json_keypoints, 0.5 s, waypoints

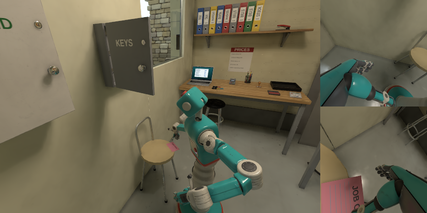R 40 -451 509, 39 23 -89, -66 -60 -44, 63, tips 10 -15 78, 14 76 78, 3 76 79, -8 76 77, -19 74 64. L 289 244 784, -37 -71 -60, -91 14 39, 63, tips 10 8 81, 14 -69 82, 3 -70 83, -8 -70 80, -19 -69 68. Camera 500 659 1427, -26 -87 -42, -95 30 -4
{"right": {"points": [-7.3, -478.5, 615.7, 67.5, -426.2, 527.3, 12.3, -476.5, 490.2], "thumb": [10.0, -14.7, 77.7], "index": [14.0, 76.5, 78.1], "middle": [2.6, 76.0, 79.3], "ring": [-8.1, 75.7, 77.4], "little": [-18.6, 73.8, 64.0]}, "left": {"points": [333.8, 328.8, 856.5, 251.4, 250.0, 800.5, 327.2, 238.2, 767.7], "thumb": [9.9, 7.6, 81.3], "index": [13.9, -69.4, 82.1], "middle": [2.6, -69.8, 82.7], "ring": [-8.3, -70.2, 80.2], "little": [-18.6, -68.7, 67.6]}}

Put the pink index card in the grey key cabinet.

{"right": {"points": [-92.1, -399.8, 536.2, 32.9, -382.8, 521.2, -2.7, -391.8, 446.3], "thumb": [10.0, -10.5, 79.9], "index": [14.0, 69.3, 82.0], "middle": [2.7, 69.2, 82.5], "ring": [-8.1, 70.2, 79.9], "little": [-18.5, 68.5, 68.0]}, "left": {"points": [333.5, 329.0, 856.5, 251.1, 250.3, 800.4, 326.9, 238.4, 767.6]}}
